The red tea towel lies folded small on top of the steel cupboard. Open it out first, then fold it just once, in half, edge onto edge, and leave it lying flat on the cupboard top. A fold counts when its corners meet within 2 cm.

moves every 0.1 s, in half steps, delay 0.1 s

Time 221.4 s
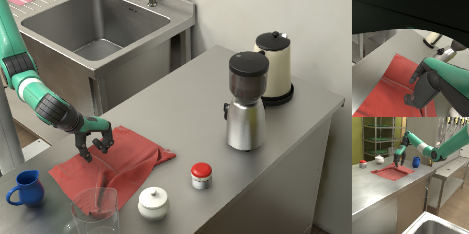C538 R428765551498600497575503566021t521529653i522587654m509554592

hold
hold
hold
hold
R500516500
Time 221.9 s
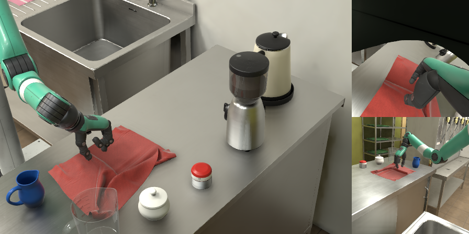C538 R428766554497600498575503566021t521529653i522587654m509554592

R500534500498500499500
R500538503
R500534503
R499528502
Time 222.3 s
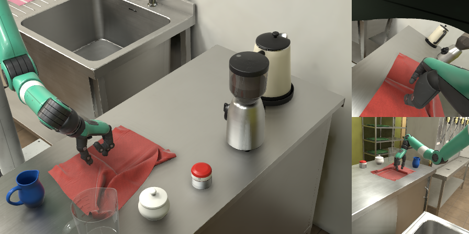C538 R428772554498600498575503566021t521529653i522587654m509554592

R499520502
R500510500
Ri500501501
hold
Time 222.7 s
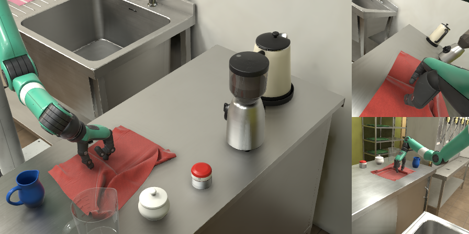C538 R428776555498600498575503566021t521529653i523586654m509554592

hold
R502506507500498500500t500497500i499505500
R506506515t500492500i498512500
R509506520501496498500t500486500i498521500
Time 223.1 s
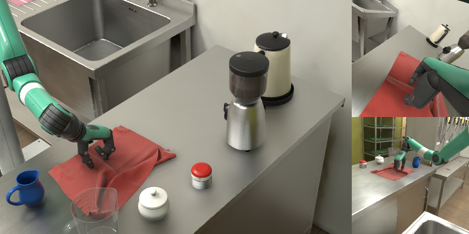C538 R428776555499600498575502566022t521528653i522586654m509554592

R511506524501496498500t500483500i498527499
R512506527500496500500t500482500i499530498
R512506527500496500500t500482500i501530496
R511504524t501479499i502523496
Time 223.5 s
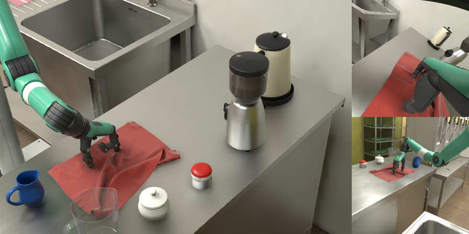C538 R431776561500600499573501569059t520508653i520619653m509554592

R511502524503498500500t502478497i501505500
R511502524t502482496
R510500523500498500500t502489496i500494503
R506500518t500500501
